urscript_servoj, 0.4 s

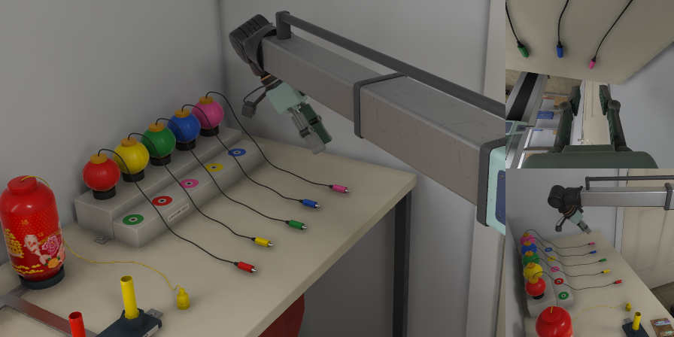R joints 30 88 252 298 -23 -113 -51, 802 -529 107, -54 -11 -84, 27 -96 -5, 33. Torso joints 601. Camera 93 625 733, 54 -71 -45, -81 -58 -6
servoj([0.5238, 1.5379, 0.252, 0.298, -0.4015, -1.9640, -0.8825])
rq_move(168)
set_torso([0.601])

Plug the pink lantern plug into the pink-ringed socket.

servoj([0.5545, 1.4868, 0.268, 0.298, -0.3255, -1.9793, -0.6189])
